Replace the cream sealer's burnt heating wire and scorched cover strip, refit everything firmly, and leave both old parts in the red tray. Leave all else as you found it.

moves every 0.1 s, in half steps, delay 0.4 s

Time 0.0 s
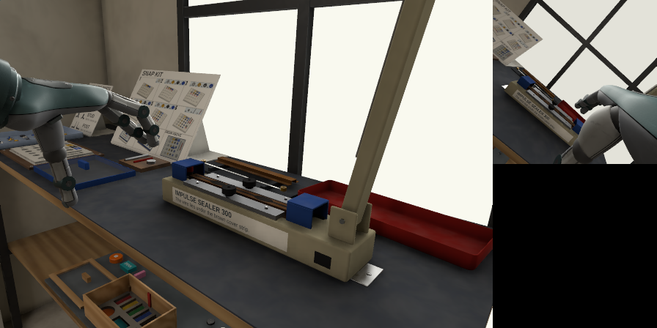C517 R459534352526588539557454567096t515488623i521606624m504606625e470438360

hold
B500500494
B500500481
B500500467
R502500499 B500500464
B500500475
B505500491
B517500500
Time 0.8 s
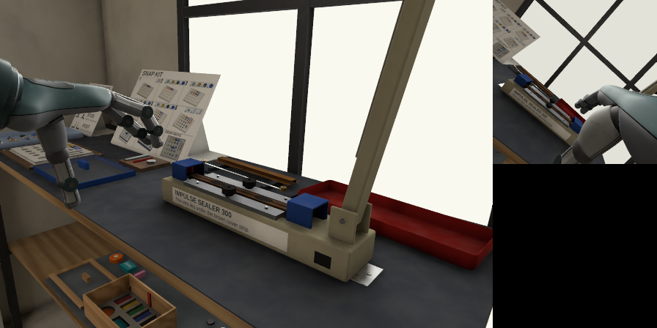C517 R461534351528588538560453565096t515488623i521606624m504606625e472438359

B531500502
B538500501
B534500500
B520500500
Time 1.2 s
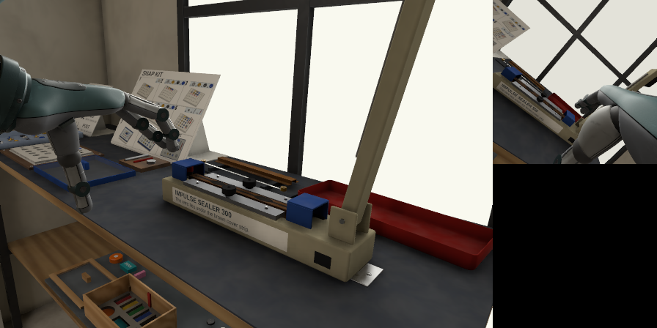C517 R466534348530588536563453562096t515488623i521606624m504606625e478438354

B506500502
B499500507
B499500514
B500500522
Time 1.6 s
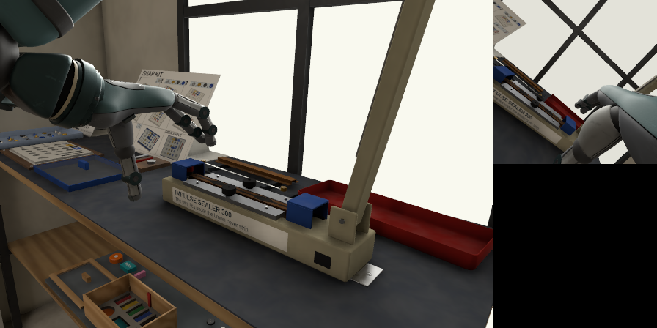C517 R477535359530589536564454562096t515488623i521606624m504606625e488438364

R502502503 B500500528
R498500501 B500500535
B500500541
B500500547
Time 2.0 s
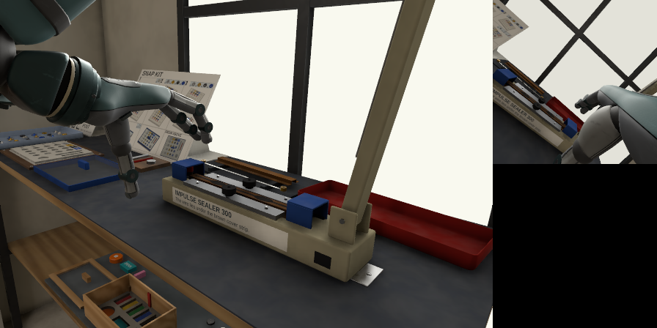C517 R475534360529588537562453563096t515488623i521606624m504606625e487438367

B500500552
B500500557
B500500562
B500500567
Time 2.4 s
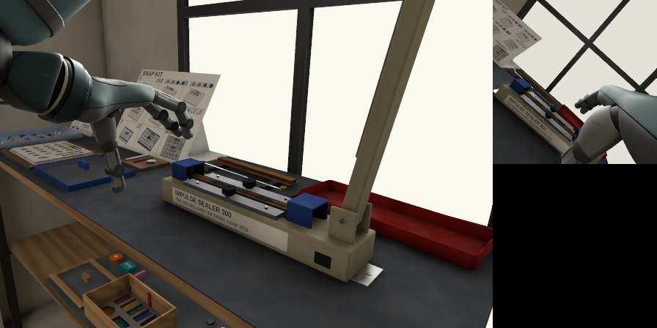C517 R468534365525588539556453569096t515488623i521606624m504606625e480438373

B500500572
R498500501 B500500575
B500500578
B500500581
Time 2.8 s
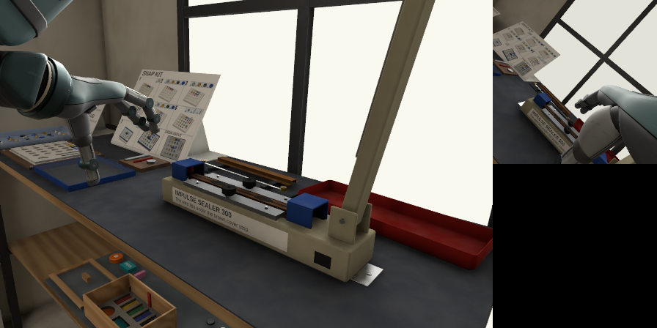C517 R454534373517588543542454578096t515488623i521606624m504606625e466438382

R499500498500500500500 B500500584
B500500585
B500500586
B500500587
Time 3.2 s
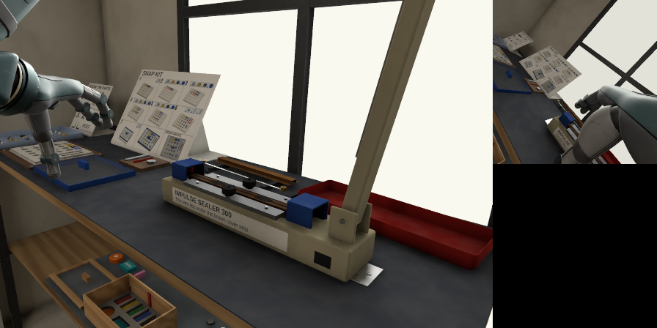C517 R435534379507588546523454586096t515488623i521606624m504606625e445438390

B500500588
B500500588
B500500586
B500500584
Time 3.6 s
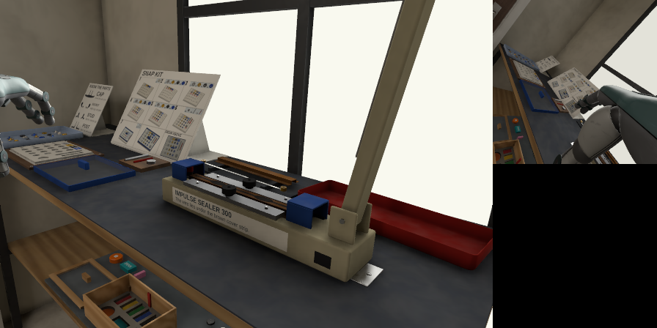C517 R414534379495588546501454589096t515488623i521606624m504606625e420438393

B500500583
B500500580
B500500577
B500500573
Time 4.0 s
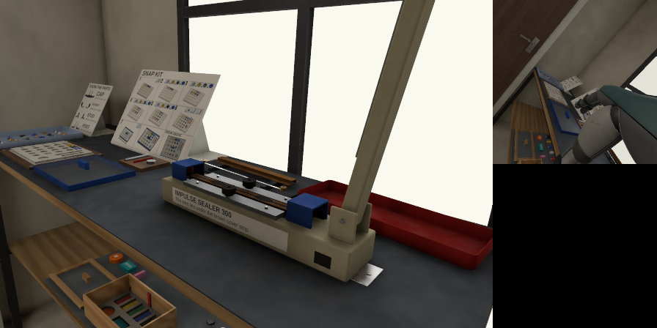C517 R392534375484588544478454586096t515488623i521606624m504606625e395438389

B500500569
B500500565
B500500560
R501500502 B500500555
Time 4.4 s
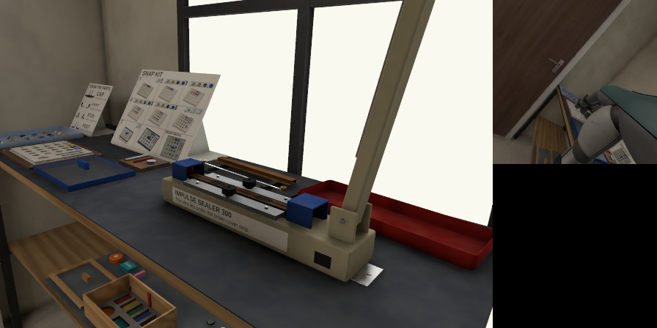C517 R374534366474588539459454578096t515488623i521606624m504606625e373438381

B500500549
B500500543
B500500537
B500500530
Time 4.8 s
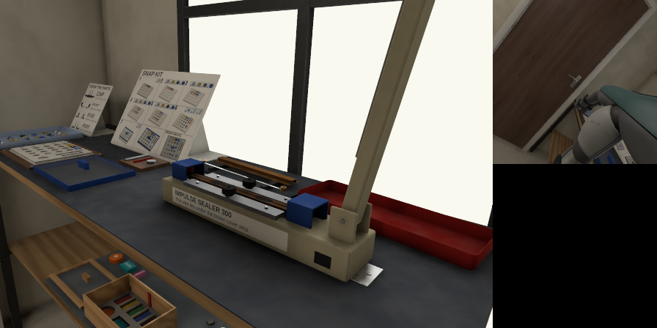C517 R361534356467588533445454569096t515488623i521606624m504606625e357438370

B500500524
B500500517
R501500502 B500500511
hold
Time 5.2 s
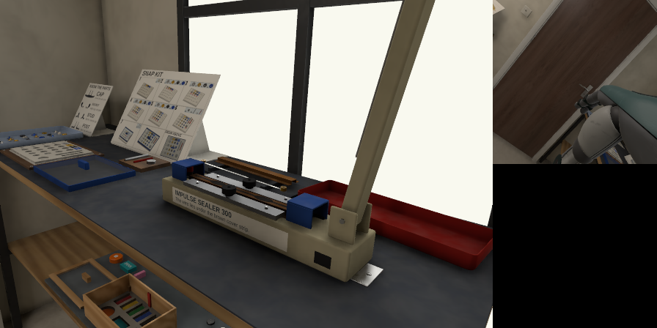C517 R354534348464588529437454562096t515488623i521606624m504606625e348438361

R501500502500500500500
hold
hold
hold
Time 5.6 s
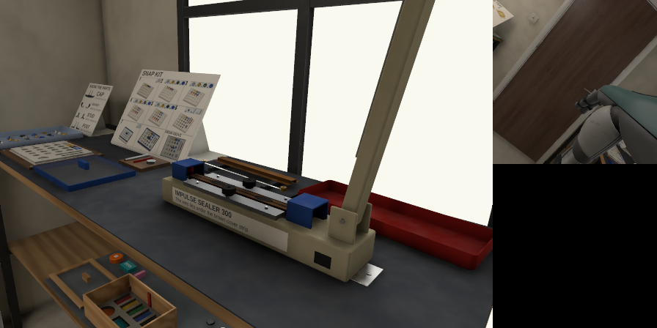C517 R352534346462588527434454559096t515488623i521606624m504606625e344438357

Rt507504501i500503499m500501500
Rt537527501i501509496m500509499
Rt558557487i503525486m500522495
Rt551582467i505531479m500539482
Rt512589453i505530475m500536479
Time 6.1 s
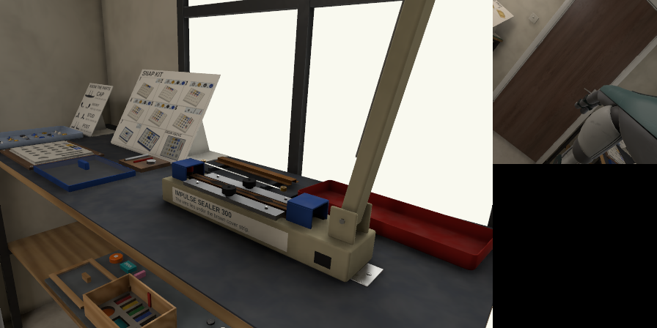C517 R352534346462588528434454559096t515488623i521606624m504606625e344438357

Rt487564462
Rt479534480i501504496m500508493
Rt487510496i499498502m500499500
Rt494495506i493475519m500478514
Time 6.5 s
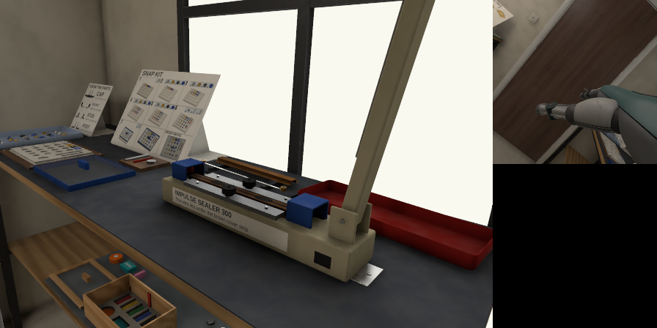C517 R352534346462588528434454559067t579553605i525632609m504637615e344438357

Rt492480512i490441528m500425517
R500500500t483465511i492420520m502400482
Rt471456501i497434507m502420456
Rt472462493i500464498m503464454
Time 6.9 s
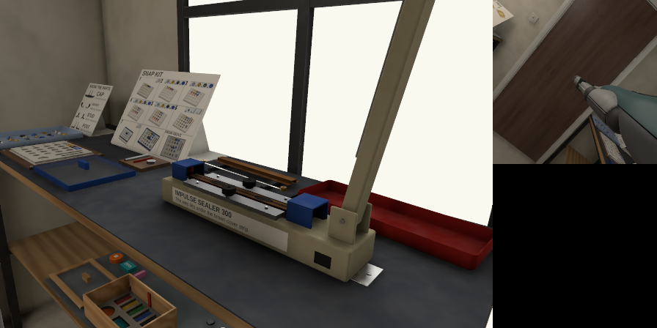C517 R352534346462588528434454559028t560601577i526639603m504649606e344438357

Rt479475493i501487497m501493478
Rt491490496i500496499
Rt497497498m500500498
R483492525499502498500t498498499i501496499
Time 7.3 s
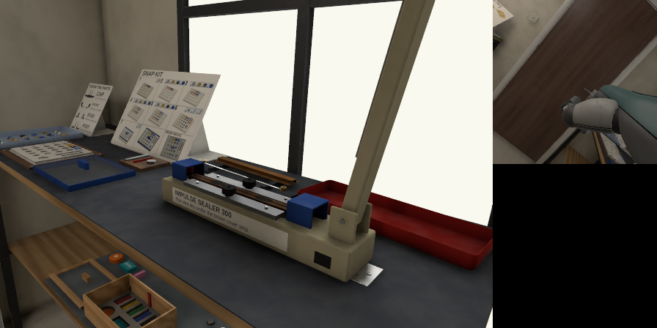C517 R352534346462588528434454559000t543570588i516564628m505550597e344438357

R456482564498508497500i501496499
R456464624497520495500
R482442683497536492500
R535426710496548493500
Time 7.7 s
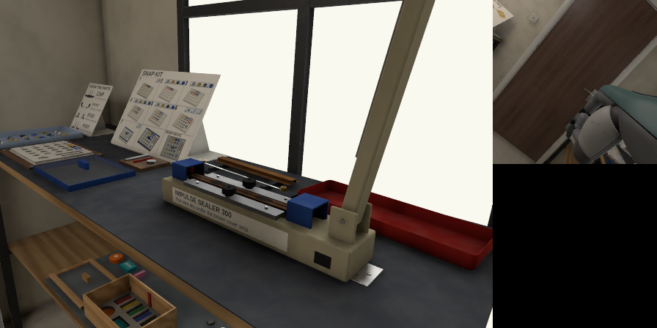C517 R351534346463589527434454560000t523546581i517552626m506544575e344438357

R593420707494554494500
R641422683495558496500
R673426658497558495500
R698430627497556495500
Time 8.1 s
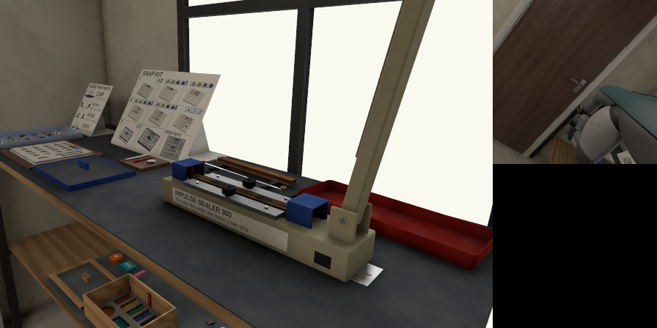C517 R345525376472590532445457572000t521545581i517548625m506544574e353414367

R718430602498556497500
R731432570498556497500
R741432542496556498500
R742432511496556498500
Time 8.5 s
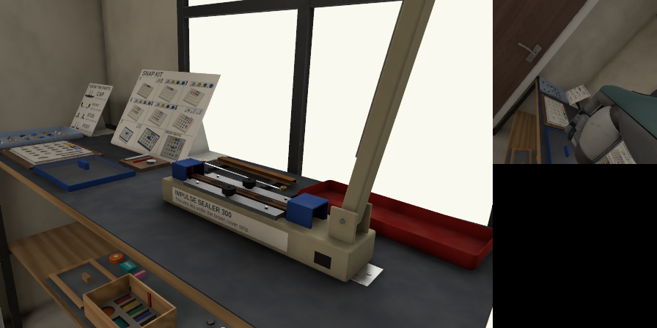C517 R375510412488592537478462590000t521545581i517548625m506544574e385386376

R744432483496556498500
R739432453496554498500
R734428431496554498500
R698434420496546498500
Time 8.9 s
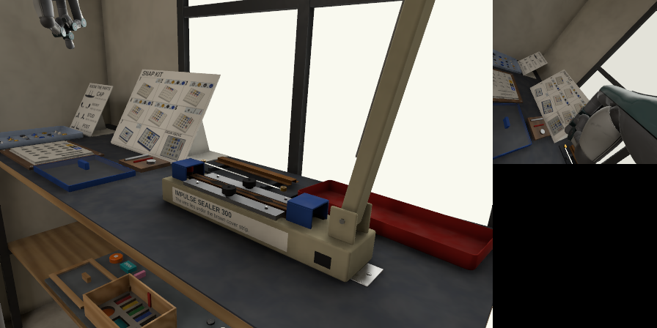C517 R422495426504593535515464592000t521545581i517548625m506544574e415371369

R650442427497536499500
R591462449499522498500
R540484474
hold
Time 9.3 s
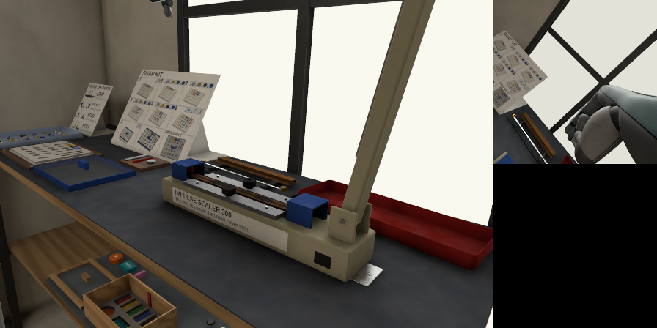C517 R464482418515594530545467583000t521545581i517548625m506544574e434359352

R507502496
hold
R503500498500500500500
hold
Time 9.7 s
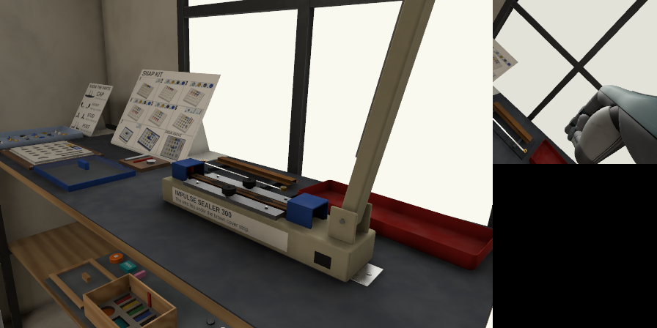C517 R485474408520594526558467574000t521545581i517548625m506544574e438353341

R498506501
R498514501e500514500
R500522500e499524498
R500530500e498532497
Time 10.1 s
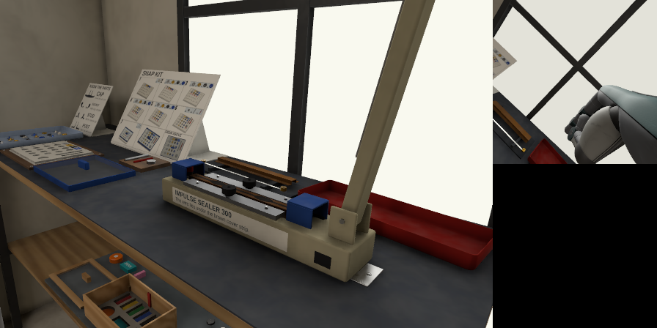C517 R486474407520594526558467574000t521545581i517548625m506544574e438354341

R500538500e499538498
R500546500e501546502
R500552500e503548505
R500554500e504548507
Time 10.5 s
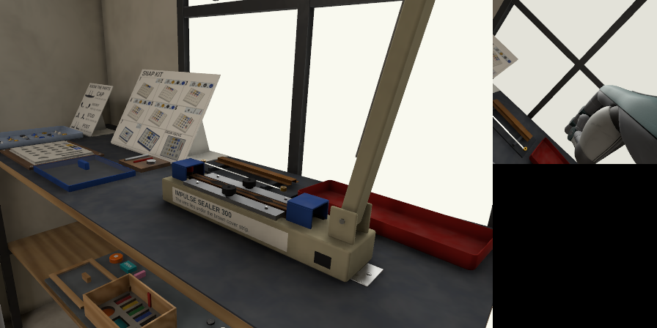C517 R486477407520594526558467574000t521545581i517548625m506544574e439356341

R500550500e503546505
R500540500e499540498
R500538500e498540497
R499542498e499542498
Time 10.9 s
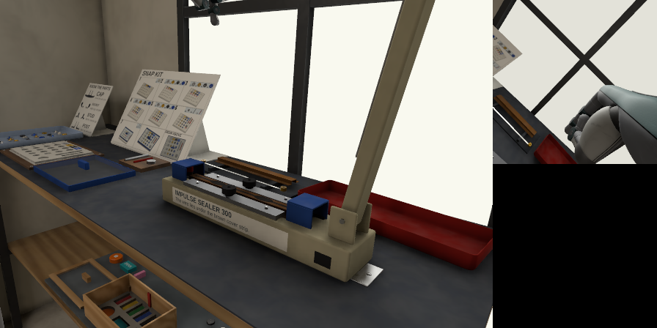C517 R486488407520594526558467574000t521545581i517548625m506544574e439366341

R500544500e500544500
R500546500e500544500
R500546500e500544500
R500542500e499542498
